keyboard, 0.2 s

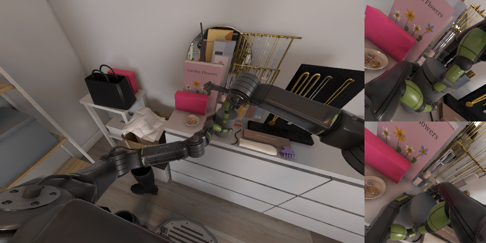R 194 399 433, 0 100 0, 32 0 95, 82, tips 16 0 125, 21 96 126, 4 97 125, -13 92 122, -27 91 109. L 202 458 433, 92 26 28, 29 0 -96, 75, tips 16 -2 125, 21 -92 125, 4 -93 125, -13 -94 121, -27 -91 109. Camera 518, 0 72 70, 100 0 0

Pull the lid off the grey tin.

R> d1 r12 x15 L> r1 x15 thumb -1 3 1 index 0 -3 0 middle 0 -2 1
